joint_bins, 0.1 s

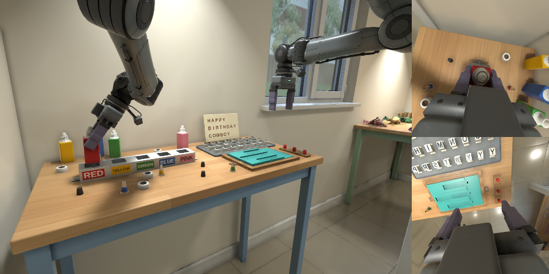R joints -38 -1 1 131 -2 -94 0, 219 -250 205, 0 0 -100, 0 -100 0, 94. L joints -6 30 -32 87 61 -81 64, 331 454 110, 0 59 -81, 100 -1 0, 43. Torso joints 717. Base. Camera -357 476 269, 83 -51 -22, -52 -85 2

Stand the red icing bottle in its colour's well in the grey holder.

128 128 128 128 128 128 128 255 128 128 128 128 128 128 128 95 128 128 128 128
